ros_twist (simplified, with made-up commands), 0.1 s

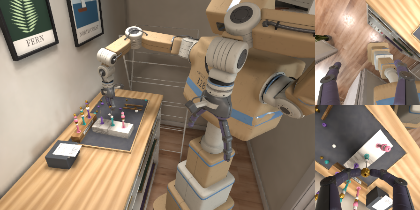R 427 -409 173, 0 0 -100, -4 100 0, 16, tips 0 -21 130, 0 12 131. L 334 237 441, 0 0 -100, 0 -100 0, 126, tips 0 75 146, 0 -74 147. Base. Camera 662 516 806, -42 -72 -54, -87 49 4

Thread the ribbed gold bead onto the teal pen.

right_twist: {linear: {x: 0.000, y: 0.003, z: -0.029}, angular: {x: 0.00, y: 0.00, z: 0.00}}
right_gripper: {position: 0.001}
right_thumb: {thumb_x: 0.000, thumb_y: 0.000, thumb_z: 0.000}
right_index: {index_x: 0.000, index_y: 0.000, index_z: 0.000}
left_twist: {linear: {x: 0.000, y: 0.000, z: 0.000}, angular: {x: 0.00, y: 0.00, z: 0.00}}
left_gripper: {position: 0.126}
left_thumb: {thumb_x: 0.000, thumb_y: 0.000, thumb_z: 0.000}
left_index: {index_x: 0.000, index_y: 0.000, index_z: 0.000}
cmd_vel: {linear: {x: 0.000, y: 0.000}, angular: {z: 0.00}}
